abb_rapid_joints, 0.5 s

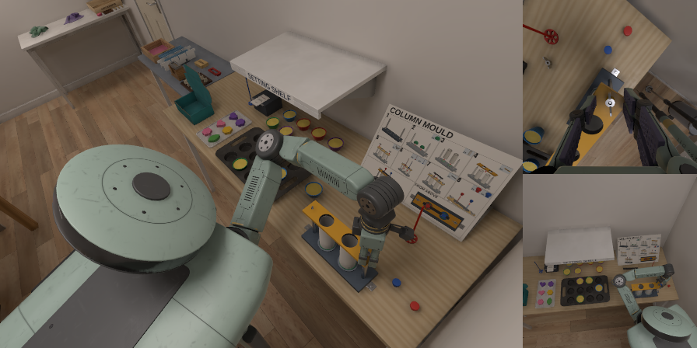R joints -12 113 64 117 57 100 -37, 441 -296 1004, 0 0 -100, -97 -24 0, 44. Torso joints 592. Base. Camera 51 -365 1764, 49 48 -73, 54 -82 -18
MoveAbsJ [-12.2,113.1,64.2,116.8,57.4,100.3,-37.0], vmax, fine, tool0;
g_MoveTo 44.2;
Set_torso [592.5];
Set_base [0.0,0.0,0.0];

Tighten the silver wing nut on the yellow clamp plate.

MoveAbsJ [-12.4,113.0,64.2,117.0,57.3,100.4,-36.9], vmax, fine, tool0;
g_MoveTo 4.2;
